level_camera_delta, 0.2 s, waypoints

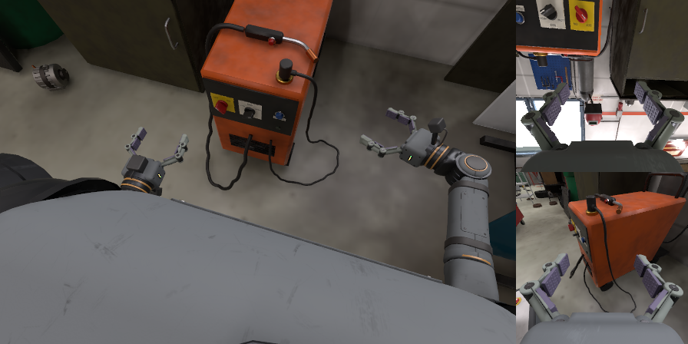R 302 603 366, -69 24 68, 71 5 70, 106. L -238 599 339, 23 14 96, -97 9 22, 106. Camera 1248, 0 93 36, 100 0 0

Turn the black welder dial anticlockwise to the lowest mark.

R500515500 L500515500
